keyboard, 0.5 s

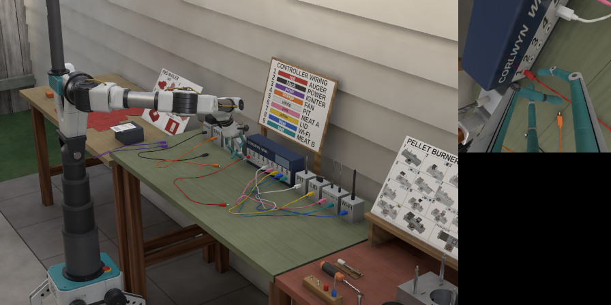R 60 1284 2917, 35 91 23, -76 42 -50, 50, tips 0 53 154, 20 2 198, -20 3 199. Base. Camera 1330, 0 40 92, 100 0 0

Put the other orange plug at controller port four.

> x3 index -7 4 1 middle 7 3 0
